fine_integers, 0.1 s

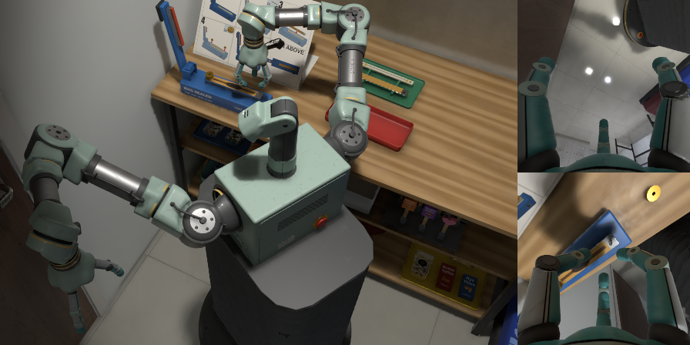R 490 -238 919, -1 0 -100, -76 65 1, 44, tips 0 -30 146, 26 15 146, -26 15 147. L 47 503 1051, 0 0 -100, 0 -100 0, 142, tips 0 82 147, 71 -41 147, -71 -41 147. Camera -587 496 2187, 49 -34 -80, -57 -82 1
48985,-23843,91909,13146,-28497,-100,4422,0,-3005,14628,2589,1499,14647,-2627,1524,14694,4750,50336,105090,31405,0,-32,14210,0,8202,14656,7110,-4104,14652,-7111,-4103,14652

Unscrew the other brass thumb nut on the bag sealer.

54450,-20598,92084,4795,-31099,-42,4406,0,-3008,14706,2541,1466,14653,-2668,1492,14688,4726,50359,105075,31393,18,-34,14210,0,8202,14656,7111,-4105,14652,-7111,-4103,14652
